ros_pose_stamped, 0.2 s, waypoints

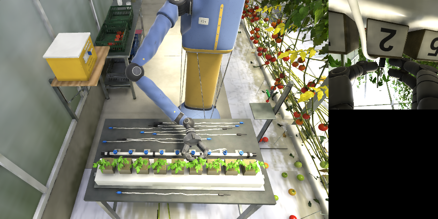R 957 -22 958, 97 25 -1, -25 96 -7, 23, tips 0 -24 159, 15 22 160, -15 22 160. Base. Camera 1507 -85 2056, -63 -13 -77, -15 99 -4
pose: {position: {x: 0.9571, y: -0.0216, z: 0.9577}, orientation: {x: -0.115, y: 0.703, z: 0.066, w: 0.699}}
gripper: {position: 0.0231}
thumb: {thumb_x: 0.0000, thumb_y: -0.0237, thumb_z: 0.1588}
index: {index_x: 0.0152, index_y: 0.0215, index_z: 0.1600}
middle: {middle_x: -0.0152, middle_y: 0.0224, middle_z: 0.1599}
base: {forward: 0.0000, left: 0.0000, turn_left: 0.000}

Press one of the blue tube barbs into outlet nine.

pose: {position: {x: 0.9575, y: -0.0222, z: 0.9574}, orientation: {x: -0.115, y: 0.703, z: 0.065, w: 0.699}}
thumb: {thumb_x: 0.0000, thumb_y: -0.0227, thumb_z: 0.1588}
index: {index_x: 0.0152, index_y: 0.0225, index_z: 0.1598}
middle: {middle_x: -0.0152, middle_y: 0.0214, middle_z: 0.1599}
base: {forward: 0.0000, left: -0.0004, turn_left: -0.001}
